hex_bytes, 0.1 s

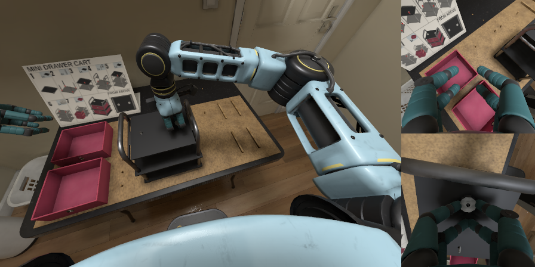R -92 355 289, 0 100 0, 45 0 -89, 19, tips 17 -17 129, 19 18 130, -19 5 126, -19 -5 126. L -479 305 258, 23 82 52, 91 0 -41, 30, tips 19 22 131, 19 -24 131, -19 -23 131, -19 22 131. Base. Camera 583, 0 82 58, 100 0 0

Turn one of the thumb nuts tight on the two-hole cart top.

7FA7EF8007E77F48C7F73800800800800800800800800800800800800800800800800800800BBF800800800800800800800800800800800800800800800
